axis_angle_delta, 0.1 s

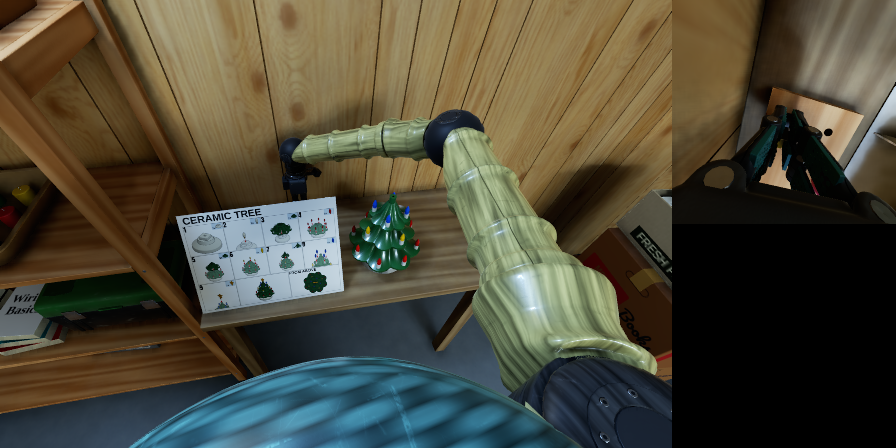R 892 -150 60, 0 0 -100, -99 16 0, 7. Base. Head -19 49. Camera 124 -26 847, 62 -21 -76, -32 -95 0

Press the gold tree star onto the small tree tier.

position: 0.0 0.0 0.0; rotation: 0.25 0.72 -0.65 0.1; gripper: 0.0
base: 0.0 0.0 0.0
head: 0.2 0.0
